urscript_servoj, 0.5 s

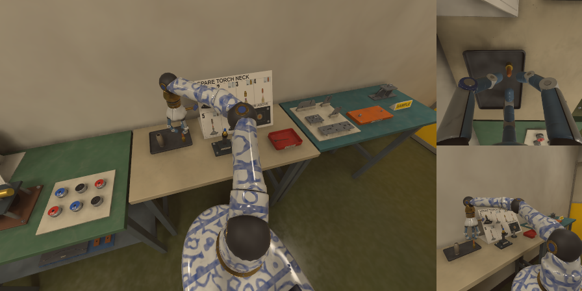R joints 37 71 85 70 -71 92 -105, 627 -21 93, 0 -1 -100, -74 68 -1, 28, tips 0 -22 147, 19 11 147, -19 11 146. Torso joints 478. Base. Camera 7 113 678, 56 -32 -76, -49 -87 0
servoj([0.6449, 1.2395, 1.4763, 1.2254, -1.2367, 1.6054, -1.8280])
rq_move(205)
set_thumb([0.000, -0.022, 0.147])
set_index([0.019, 0.011, 0.147])
set_middle([-0.019, 0.011, 0.146])
set_torso([0.478])
set_base([0.000, 0.000, 0.0000])

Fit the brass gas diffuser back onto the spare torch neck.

servoj([0.6614, 1.3263, 1.4251, 1.2904, -1.3039, 1.5107, -1.7940])
rq_move(206)
set_index([0.019, 0.010, 0.147])
set_middle([-0.019, 0.010, 0.147])
